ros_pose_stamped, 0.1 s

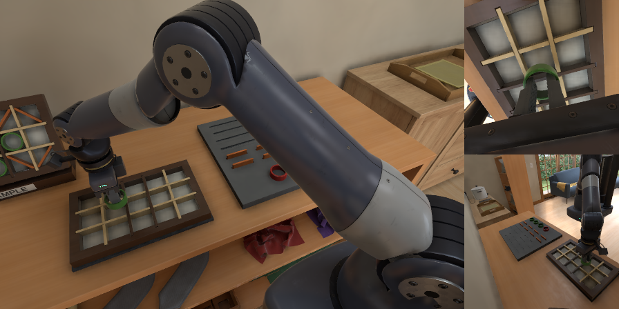R 499 393 76, 0 -1 -100, 100 0 0, 18. Base. Camera 6 302 605, 67 -30 -68, -41 -91 0
pose: {position: {x: 0.4988, y: 0.3925, z: 0.0755}, orientation: {x: 0.708, y: 0.707, z: -0.001, w: 0.005}}
gripper: {position: 0.0181}
base: {forward: 0.0000, left: 0.0000, turn_left: 0.000}

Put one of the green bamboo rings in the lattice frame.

pose: {position: {x: 0.5011, y: 0.4064, z: 0.0594}, orientation: {x: 0.708, y: 0.707, z: 0.001, w: 0.003}}
gripper: {position: 0.0250}
